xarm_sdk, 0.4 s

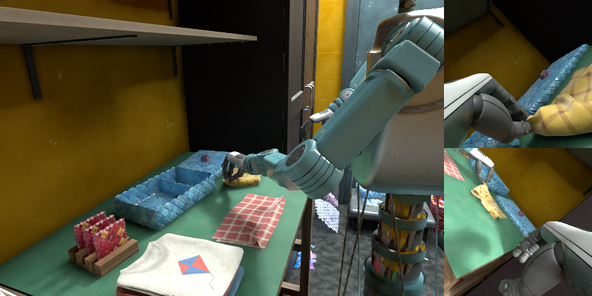R 305 -360 893, 23 11 -97, 88 41 26, 42, tips 15 18 124, 21 75 126, 4 75 125. L 542 32 850, 52 -25 -82, -74 36 -57, 0, tips 14 -34 124, 21 -47 124, 5 -46 125. Base. Camera 169 944 1258, 38 -88 -30, -92 -38 -5
right.set_servo_cartesian([305.5, -359.6, 893.0, 165.0, 0.0, 114.9])
right.set_gripper_position(374)
right.move_thumb(15.5, 18.0, 124.1)
right.move_index(20.8, 75.2, 125.8)
right.move_middle(4.2, 75.2, 125.4)
left.set_servo_cartesian([542.2, 31.6, 849.8, -145.2, 0.1, -115.6])
left.set_gripper_position(0)
left.move_thumb(14.0, -33.9, 124.3)
left.move_index(20.7, -46.8, 124.5)
left.move_middle(4.6, -46.3, 125.4)
base.move(0.0, 0.0, 0.0)

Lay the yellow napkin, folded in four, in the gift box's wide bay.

right.set_servo_cartesian([319.9, -348.1, 897.0, 165.5, 0.0, 114.4])
right.set_gripper_position(278)
right.move_thumb(15.4, 23.0, 125.1)
right.move_index(20.8, 68.3, 125.8)
right.move_middle(4.2, 70.2, 125.4)
left.set_servo_cartesian([542.0, 31.6, 849.9, -145.1, 0.0, -115.7])
left.move_thumb(15.9, -44.0, 121.3)
left.move_index(20.4, -41.3, 122.9)
left.move_middle(4.7, -43.5, 123.9)
base.move(0.2, 0.0, 0.0)
